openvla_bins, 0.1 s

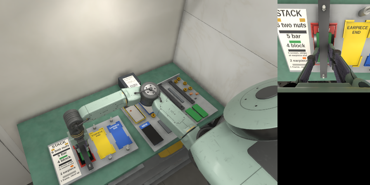R -289 283 1040, -5 68 73, 86 -34 37, 26. Base. Camera 1021, 4 -68 -73

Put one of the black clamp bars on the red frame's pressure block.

128 128 128 128 128 128 87 128 128 128
